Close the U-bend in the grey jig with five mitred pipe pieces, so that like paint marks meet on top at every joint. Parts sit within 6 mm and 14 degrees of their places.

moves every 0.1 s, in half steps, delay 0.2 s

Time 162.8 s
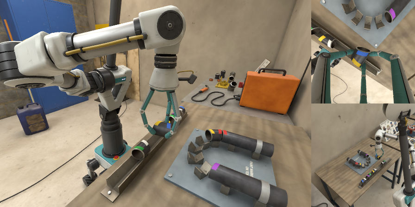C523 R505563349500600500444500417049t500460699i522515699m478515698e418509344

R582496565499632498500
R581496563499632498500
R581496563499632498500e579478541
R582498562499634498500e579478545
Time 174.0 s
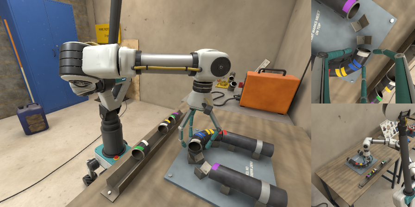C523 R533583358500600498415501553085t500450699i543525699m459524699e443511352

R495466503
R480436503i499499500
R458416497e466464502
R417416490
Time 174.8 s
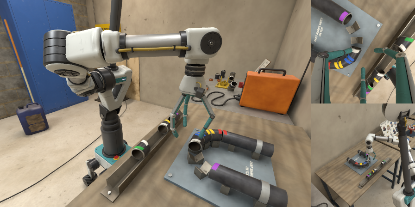C523 R519568356500600498415501553081t500453699i541524699m459524699e427504349

R338504477
R362518481e369540477
R391528487503500501500e395540485
R433530494
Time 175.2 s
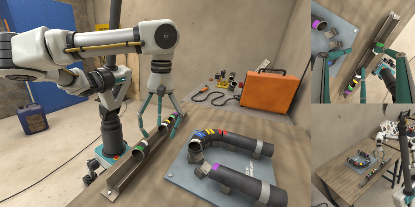C523 R493568352501600499415501553081t500453699i541524699m459524699e402509343

R464524499
hold
hold
hold
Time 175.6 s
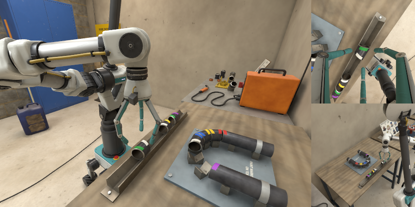C523 R482572350501600500415501553081t500453699i541524699m459524699e393513342

hold
hold
R501510502
R501522502
R499538503
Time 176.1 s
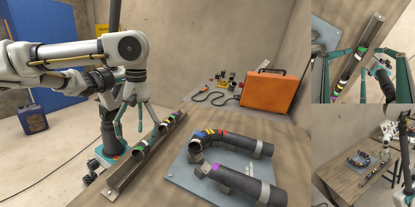C523 R481573350500600500415500553081t500453699i541524699m459524699e393513342

R500546504t500502500i498499500m502499500
R500546504t500505500i494497500m506496500
R499538503t500502500i498499500m502499500
R499528503t500506500i495497500m505497500
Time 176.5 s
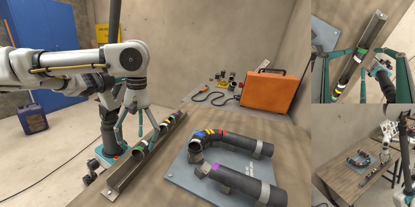C523 R482580350500600500415500553077t500455699i539523699m461523699e393516341

R499516503t500510500i492495500m504497500
Rt500511500i491495500m509495500
R499502503t500503499i497498499m504498499
Rt500507498i494496498m508495498
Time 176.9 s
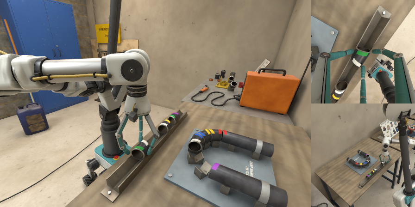C523 R482584350501600500415500553063t500461700i531518699m467519700e393517340

Rt500513497i488492497m512492497
Rm510492497
Rt500519497i489490497m511490497
Ri493490498m507490498
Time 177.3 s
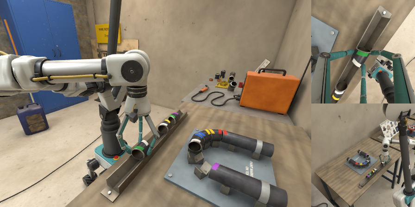C523 R482584350501600500415500553053t500461699i524517698m475517698e393517340

Rt500517497i494489498
R498490504i490491497m511491497
R498478504
R502454503e504480507
R508420502
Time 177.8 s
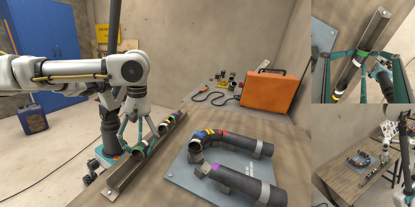C523 R482583350500600500415500553050t500461699i522517698m478517698e393517340

R531400500498496501500
R563394496498490501500
R598412492500478500500
R626440489500462500500
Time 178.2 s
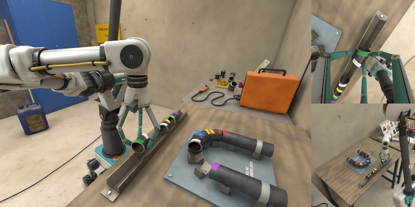C523 R484572350500600500415500552050t500462699i522517698m479517698e398511342

R642470486500450500500e636478523
R648492485499442498500
R639510486499442498500
R616524490499448498500
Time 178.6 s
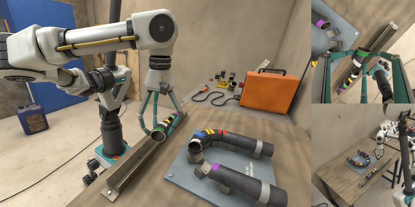C523 R504563347499600501406499534050t500462699i521517698m479517698e419506346

R585528493499460498500
R550524498498474497500
R523512500
hold
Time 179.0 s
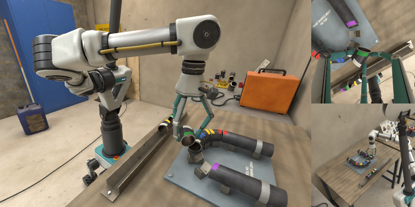C523 R523568345499600501400499505049t500462699i521517698m479517698e434508349

hold
R499498503
hold
hold
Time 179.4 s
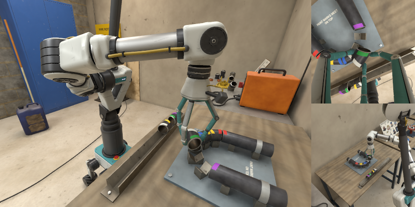C523 R524569345500600500400500503049t500462699i521517698m479517698e435509349

R505510504501500497500
R509524504500502496500
R515540502501502495500
R517548501
R517550501501500497500
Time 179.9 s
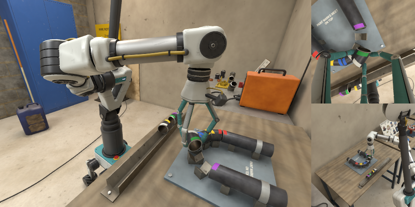C523 R526573345502600501400502504049t500462699i521517698m479517698e435510348

R515544502
R511536503
R507526503t500512498i494493498m506492498
R502516503t500504500i498498500m502497500
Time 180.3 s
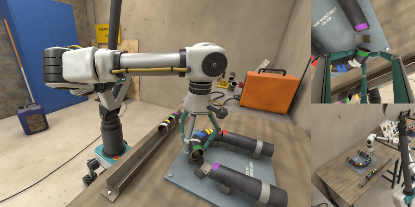C523 R528580345503600501400503504049t500462699i521517698m479517698e436514347

R500508504t500499500i501500500m499500500
Rt500499500i502501500m499501500
Rt500499500i502501500m498501500
Rt500498500i503501500m497501500
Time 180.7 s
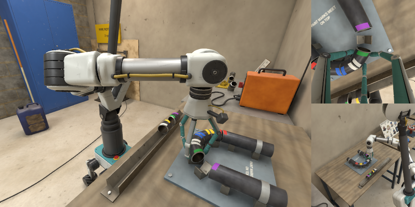C523 R528582345503600501400503504052t500460699i522518698m478518698e436515347

Rt500495500i507503501m492503501
Rt500490500i515505501m484505501
Rt500493500i514504501
Rt500497501i510502501m490502501
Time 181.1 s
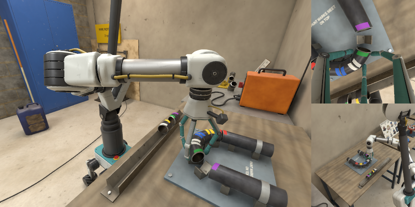C523 R528583345503600501400503504073t500452699i533522699m466522699e436515347

R499496503t500502501
R499488503t500503500i502500500
R499478503i501500500
R497456507e501480509
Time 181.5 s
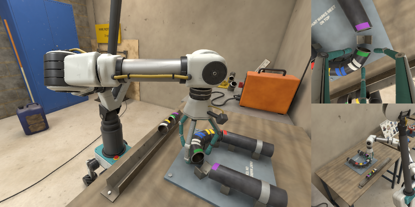C523 R528582345503600501400503504081t500453700i540523699m460524700e436515347

R497438514500498500500
R494428532500486500500
R491428555498470501500
R490442576498438501500
